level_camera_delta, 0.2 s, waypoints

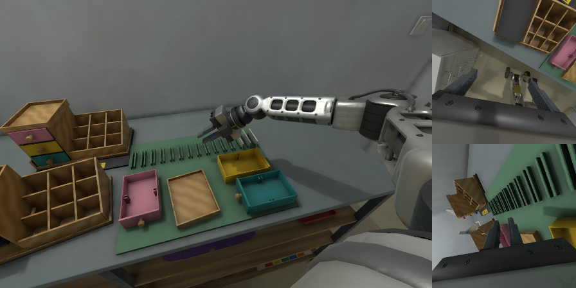R -44 388 479, -80 60 6, 60 80 -4, 19. L -474 183 61, 0 100 0, 87 0 50, 110. Base. Head -30 41. Camera 1342, 0 66 75, 100 0 0

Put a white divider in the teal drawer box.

R553510537499490473500 B500500500
